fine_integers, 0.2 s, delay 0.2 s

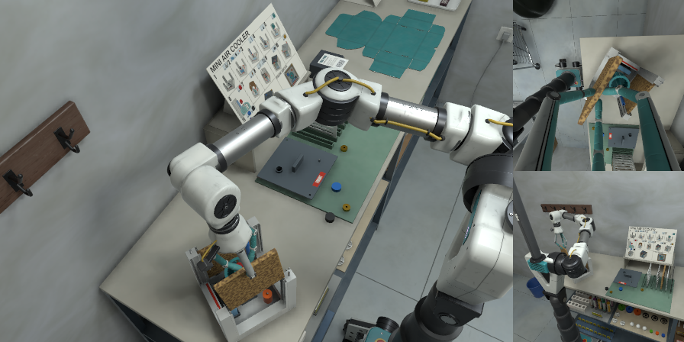R 440 216 355, -8 -7 -99, 85 -53 -3, 15, tips 0 -13 200, 13 7 199, -12 7 199. Base. Camera 160 542 1217, 36 -52 -78, -87 -49 -7
44040,21553,35459,27244,15081,-1694,1519,0,-1309,20003,1297,705,19871,-1205,739,19900,0,0,0

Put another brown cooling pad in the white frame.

43606,20702,34318,27582,15313,-731,37,0,-393,19719,1159,102,19755,-1151,129,19790,-1,11,-1
